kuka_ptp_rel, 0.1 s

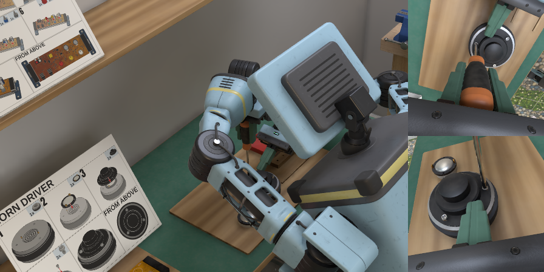R joints 107 54 -82 110 122 -45 -54, 489 -89 68, 0 85 -53, 100 1 1, 0. L joints 145 2 -92 74 -69 96 -10, 506 -47 201, 0 1 -100, -99 -13 0, 29. Torso joints 313. Base. Camera -456 1145 1360, 55 -58 -60, -76 -64 -7

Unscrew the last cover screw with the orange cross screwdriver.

L: PTP_REL {A1 0.76, A2 -0.17, A3 -1.07, A4 -0.09, A5 1.01, A6 -0.60, A7 12.65}
L: GRIP(0.0)
